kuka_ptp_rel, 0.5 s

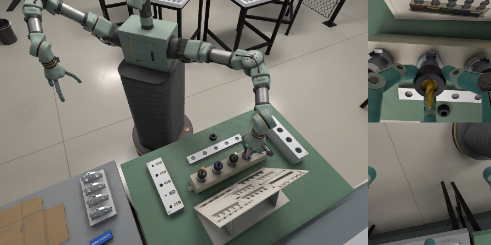R joints -25 134 20 118 -79 74 107, 398 -334 238, 0 0 -100, 0 100 0, 142, tips 0 -82 147, 71 41 147, -71 41 147. L joints -37 108 16 70 -94 88 -52, 393 659 135, 0 0 -100, 98 -20 0, 35, tips 0 26 146, 22 -12 146, -22 -12 146. Torso joints 338. Base. Camera 972 519 1044, -56 -18 -80, -32 95 1

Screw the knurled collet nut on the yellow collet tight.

L: PTP_REL {A1 0.54, A2 0.33, A3 -1.17, A4 0.23, A5 0.78, A6 -0.86, A7 -58.37}
L: GRIP(20.7)
